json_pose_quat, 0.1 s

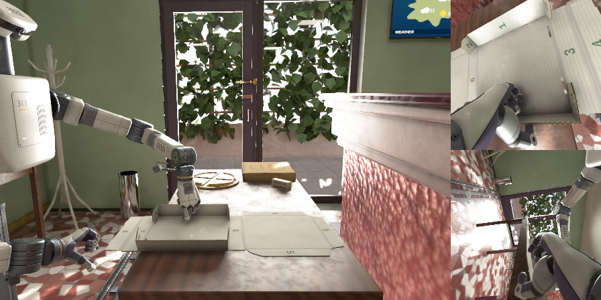R 334 -101 819, 63 42 -65, -26 91 33, 29, tips 16 16 107, 16 77 108, 6 44 74, -9 40 66, -21 39 60. L 538 176 835, -20 44 -88, -38 79 48, 29, tips 16 -16 107, 16 -77 108, 6 -44 74, -10 -40 66, -21 -39 60. Base. Camera 718 -921 1282, -1 98 -18, 100 1 -1
{"right": {"position": [0.334, -0.101, 0.819], "rotation": [0.364, -0.061, 0.907, 0.205], "gripper": 0.029, "thumb": [0.016, 0.016, 0.107], "index": [0.016, 0.077, 0.108], "middle": [0.006, 0.044, 0.074], "ring": [-0.009, 0.040, 0.066], "little": [-0.021, 0.039, 0.060]}, "left": {"position": [0.538, 0.176, 0.835], "rotation": [0.050, 0.212, -0.945, -0.243], "gripper": 0.029, "thumb": [0.016, -0.016, 0.107], "index": [0.016, -0.077, 0.108], "middle": [0.006, -0.044, 0.074], "ring": [-0.010, -0.040, 0.066], "little": [-0.021, -0.039, 0.060]}, "base": [0.000, 0.000, 0.000]}

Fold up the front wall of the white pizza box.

{"right": {"position": [0.324, -0.101, 0.810], "rotation": [0.382, -0.072, 0.899, 0.200], "thumb": [0.016, 0.017, 0.106]}, "left": {"position": [0.537, 0.175, 0.824], "rotation": [0.059, 0.210, -0.940, -0.263], "gripper": 0.036, "thumb": [0.016, -0.015, 0.105], "index": [0.015, -0.094, 0.109], "middle": [0.006, -0.044, 0.075], "ring": [-0.010, -0.040, 0.065], "little": [-0.021, -0.039, 0.059]}}
